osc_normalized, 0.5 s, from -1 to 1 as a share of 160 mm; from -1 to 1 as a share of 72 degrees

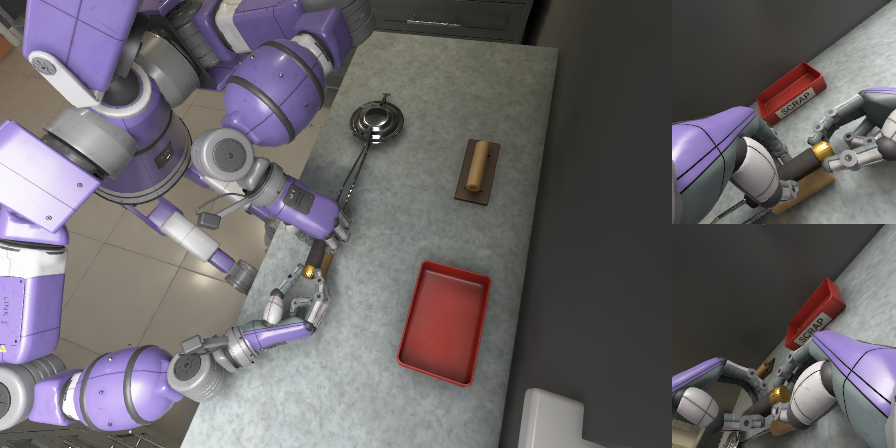R 496 -79 65, -21 98 0, 97 21 -16, 14, tips 12 31 124, 24 61 125, 6 59 125, -10 43 55. L 487 -24 72, 0 0 -100, -98 -22 0, 18, tips 15 -28 124, 21 -61 125, 4 -62 125, -12 -62 121. Base. Camera 714 -174 633, -35 30 -89, 84 52 -16

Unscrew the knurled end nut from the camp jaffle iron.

[0.002, 0.001, -0.003, -0.014, 0.074, 0.002, 0.63, 0.003, -0.078, 0.019, 0.011, 0.064, 0.018, -0.001, 0.040, 0.012, 0.000, 0.000, 0.000, 0.000, 0.000, 0.000, 0.000, 0.000, 0.000, 0.92, 0.000, 0.000, 0.000, -0.007, -0.001, -0.002, 0.000, 0.000, 0.000, 0.000, 0.000, 0.000, 0.000, 0.000, 0.000]
